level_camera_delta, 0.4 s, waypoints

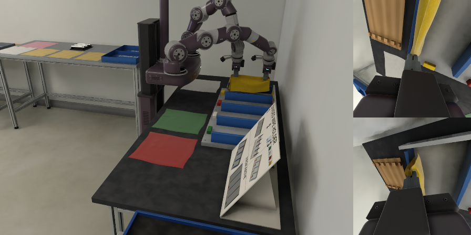R 565 584 1792, 11 91 41, -24 42 -88, 2. L 388 583 1844, 11 91 41, -23 42 -88, 2. Base. Camera 1567, 0 44 90, 100 0 0

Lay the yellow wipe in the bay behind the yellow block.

R484561443492500502498 L485562442492501502498 B500500500
